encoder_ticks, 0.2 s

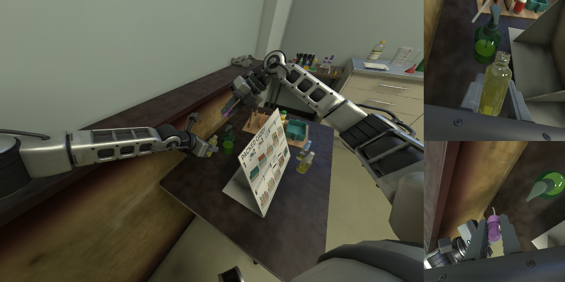R joints 64 51 -45 84 -84 82 -148, 543 -233 260, 25 58 -78, -2 -80 -60, 19. L joints 85 8 -108 79 -99 21 14, 505 -159 138, 28 -72 -64, -91 -41 7, 32. Torso joints 396. Base. Head -19 41. Camera 120 -27 527, 71 -25 -66, -33 -95 0
2776,2625,1532,3008,1092,2976,367,19,3013,2135,820,2946,924,2283,2207,32,396,0,0,2048,1831,2518

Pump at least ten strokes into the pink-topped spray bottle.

2796,2645,1540,3125,1086,2992,346,0,3023,2229,882,3029,1102,2340,1948,0,396,0,0,2048,1832,2518
